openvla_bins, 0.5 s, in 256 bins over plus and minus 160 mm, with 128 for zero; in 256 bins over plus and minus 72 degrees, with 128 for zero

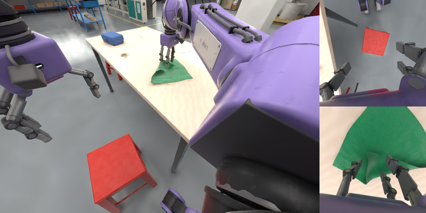R 60 -311 762, 0 66 75, -70 53 -47, 65. L -220 13 285, 0 66 75, -57 62 -55, 128. Camera 1166, 0 -66 -75

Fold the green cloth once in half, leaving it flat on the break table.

127 138 139 128 128 127 108 128 128 128 128 128 128 255
